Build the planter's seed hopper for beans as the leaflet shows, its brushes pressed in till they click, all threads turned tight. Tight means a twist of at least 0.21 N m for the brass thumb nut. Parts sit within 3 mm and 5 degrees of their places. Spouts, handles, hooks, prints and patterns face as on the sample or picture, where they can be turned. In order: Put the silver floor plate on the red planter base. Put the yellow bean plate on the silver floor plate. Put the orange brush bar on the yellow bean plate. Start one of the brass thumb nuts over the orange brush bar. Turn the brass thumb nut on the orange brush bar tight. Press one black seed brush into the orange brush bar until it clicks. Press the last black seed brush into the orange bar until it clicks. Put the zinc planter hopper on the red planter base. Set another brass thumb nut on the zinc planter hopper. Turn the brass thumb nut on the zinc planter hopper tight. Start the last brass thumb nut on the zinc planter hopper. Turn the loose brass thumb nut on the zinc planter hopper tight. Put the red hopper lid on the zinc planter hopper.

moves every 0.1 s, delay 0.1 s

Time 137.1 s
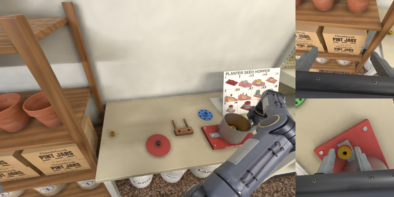C540 R648661372500600500472500404039e601586311 L384605276482557580598504519110e457542192

hold
hold
hold
R499499499500503500500
R499499499500516500500
R499499499500531500500
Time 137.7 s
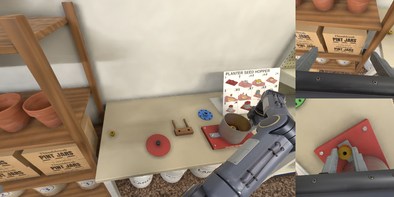C540 R648661372500600500467500406028e601586311 L384605276482557580598504519110e457542192

R499499499500542500500
R499499499500549500500
R499498499500552500500
R499498500500553500500
R499498500500552500500
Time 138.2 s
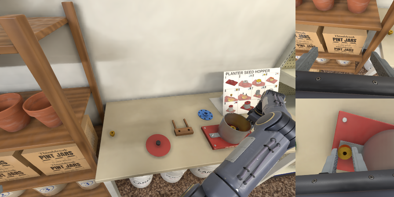C540 R648661372500600500411500454028e599585312 L384605276482557580598504519110e457542192

R499498500500553500500
R500498500500553500500
R500498500500553500500
R500498500500552500500e499501501
R500498500500554500500
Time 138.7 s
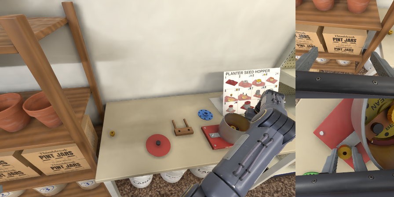C540 R648661372500600499418500558028e597584315 L384605276482557580598504519110e457542192

R500498499500554499500
R500498499500553499500
R500498499500552499500
R500498499500553499500
R500498499500553499500
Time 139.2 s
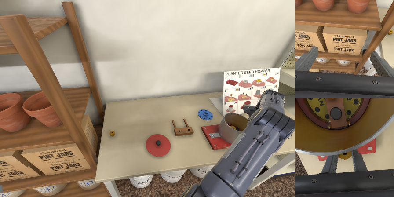C540 R648661372500600500494500600028e595583317 L384605276482557580598504519110e457542192

R500498499500554500500
R500498499500553500500
R500498499500553499500
R500498499500554499500
R500498499500554500500
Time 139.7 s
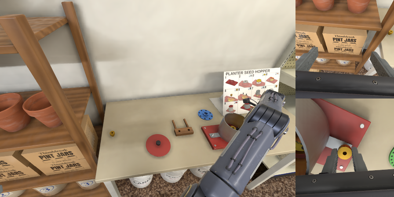C540 R648661372500600500586500550028e593583319 L384605276482557580598504519110e457542192

R500498499500553500500
R500498499500551500500
R500498499500547500500e498500502
R499498499500538500500
R499498499500522500500
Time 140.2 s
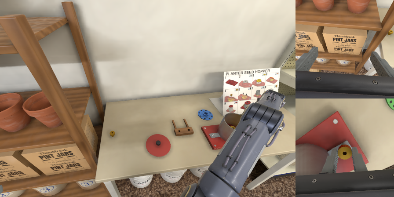C540 R648661372500600500592500461028e591583321 L384605276482557580598504519110e457542192

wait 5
R499497498
hold
hold
R499497498500500500512
hold
hold
